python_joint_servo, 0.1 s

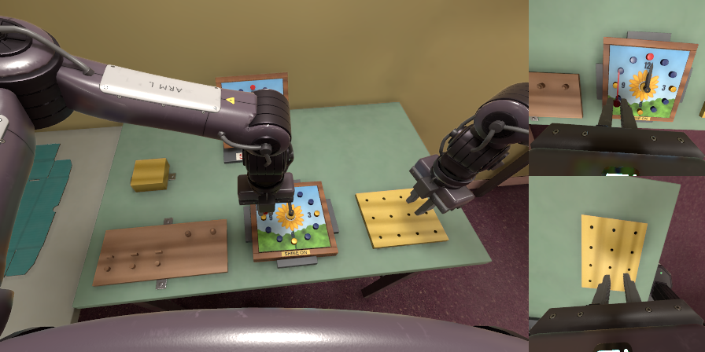R joints 105 73 -119 110 -74 -2 18, 408 -362 112, 0 0 -100, -95 -31 0, 23. L joints 97 11 -110 102 -70 3 4, 397 -5 108, 0 0 -100, 6 -100 0, 12. Torso joints 758. Base. Head 0 56. Camera 127 -2 657, 56 0 -83, 0 -100 0
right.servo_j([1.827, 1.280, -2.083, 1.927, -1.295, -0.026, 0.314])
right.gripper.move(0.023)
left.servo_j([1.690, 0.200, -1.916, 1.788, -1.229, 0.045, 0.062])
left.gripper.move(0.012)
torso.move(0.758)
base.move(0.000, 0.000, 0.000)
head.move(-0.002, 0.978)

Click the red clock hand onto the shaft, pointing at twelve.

right.servo_j([1.827, 1.280, -2.083, 1.928, -1.295, -0.027, 0.315])
left.servo_j([1.709, 0.040, -1.946, 1.628, -1.192, 0.115, 0.065])
left.gripper.move(0.000)
head.move(-0.001, 0.978)
